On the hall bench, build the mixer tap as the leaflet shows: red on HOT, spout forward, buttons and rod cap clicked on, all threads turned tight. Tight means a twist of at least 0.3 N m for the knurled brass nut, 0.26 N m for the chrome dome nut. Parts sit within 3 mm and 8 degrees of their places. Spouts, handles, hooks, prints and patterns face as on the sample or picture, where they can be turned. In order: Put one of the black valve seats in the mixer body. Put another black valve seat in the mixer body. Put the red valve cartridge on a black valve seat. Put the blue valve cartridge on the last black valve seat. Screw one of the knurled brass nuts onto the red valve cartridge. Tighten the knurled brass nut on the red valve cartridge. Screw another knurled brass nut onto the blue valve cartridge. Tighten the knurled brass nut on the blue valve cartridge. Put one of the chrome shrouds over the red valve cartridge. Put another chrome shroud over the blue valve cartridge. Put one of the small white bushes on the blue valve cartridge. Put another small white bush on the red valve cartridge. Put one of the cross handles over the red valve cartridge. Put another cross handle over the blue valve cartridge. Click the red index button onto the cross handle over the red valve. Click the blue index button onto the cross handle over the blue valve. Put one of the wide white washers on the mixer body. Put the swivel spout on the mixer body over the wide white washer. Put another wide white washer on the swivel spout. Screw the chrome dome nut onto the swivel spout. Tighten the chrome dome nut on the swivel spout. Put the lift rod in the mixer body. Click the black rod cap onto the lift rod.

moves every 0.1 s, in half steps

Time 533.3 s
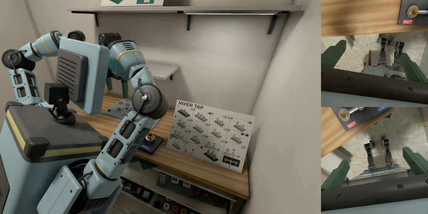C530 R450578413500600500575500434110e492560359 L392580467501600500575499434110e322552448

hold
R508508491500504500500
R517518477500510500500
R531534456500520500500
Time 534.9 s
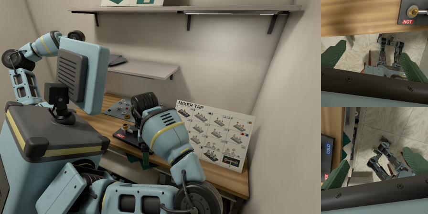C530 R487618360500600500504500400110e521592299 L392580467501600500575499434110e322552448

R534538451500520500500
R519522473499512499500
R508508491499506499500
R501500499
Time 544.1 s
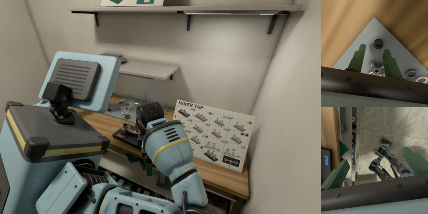C530 R491622355500600500496500400110e520598290 L395661523500600499492501600036e327613485

L502510518
hold
hold
hold
L500512500
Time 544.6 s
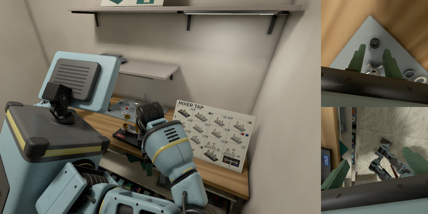C530 R491622355500600500496500400110e520598290 L395662525500600500492500600036e328614485

L498524501
L497528499
L497526499
L500524500
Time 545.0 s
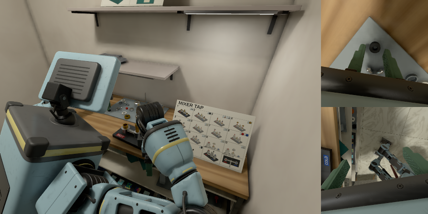C530 R491622355500600500496500400110e520598290 L394667525500600500492500600036e328616485

L501522502
L500512500
hold
L500500500
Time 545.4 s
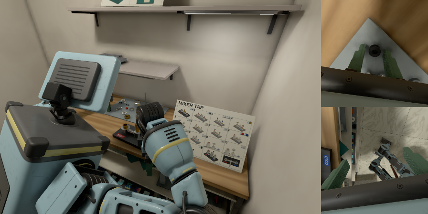C530 R491622355500600500496500400110e520598290 L394670525500600500492500600036e328617485

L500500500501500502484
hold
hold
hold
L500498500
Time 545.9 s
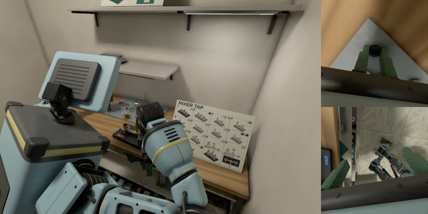C530 R491622355500600500496500400110e520598290 L394670525499600500492500600023e328617485

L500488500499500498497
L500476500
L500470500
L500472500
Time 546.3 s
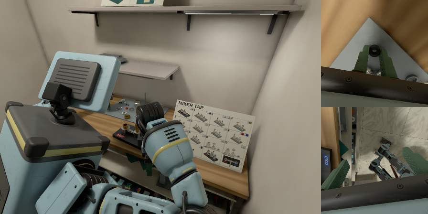C530 R491622355500600500496500400110e520598290 L394666525500600500492500600022e328616485

L500484500
hold
hold
L512494485
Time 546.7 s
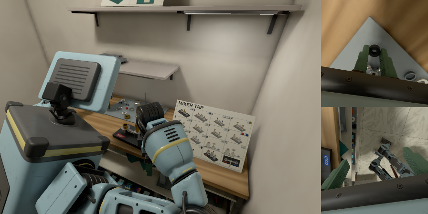C530 R491622355500600500496500400110e520598290 L394664525500600500492500600023e328615485

L525486468e507488502
L540480446
L551476427
L558478418
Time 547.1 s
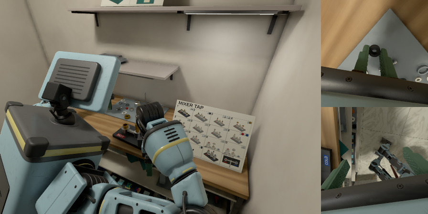C530 R491622355500600500496500400110e520598290 L402660514500600500492500600022e330613486

L560480418
L560482416
L560480416e547482507
L560480416
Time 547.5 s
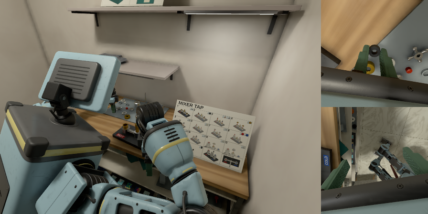C530 R491622355500600500496500400110e520598290 L415656496500600500492500600022e338611487

L562478415
L560476416
L560474418
L558476418e572474494
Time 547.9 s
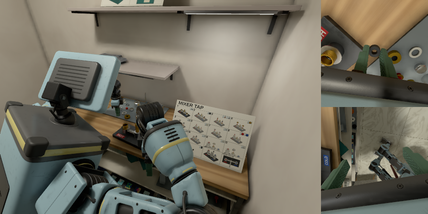C530 R491622355500600500496500400110e520598290 L428651478500600500492500600022e352607488

L558478418
L557486419
L554500424
L543510441
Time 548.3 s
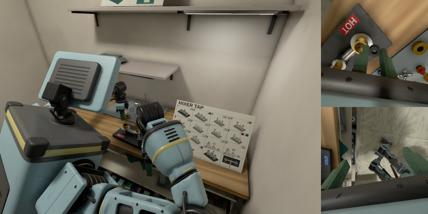C530 R491622355500600500496500400110e520598290 L440648460500600500492500600022e367604485

L531514460
L514510480
hold
hold
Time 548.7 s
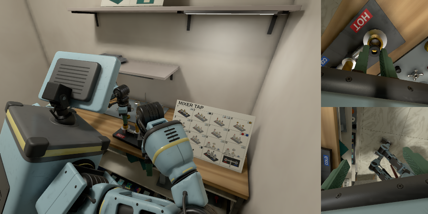C530 R491622355500600500496500400110e520598290 L444650455500600500492500600022e373604484

hold
L496508501501500502500
L492516501
L492520501
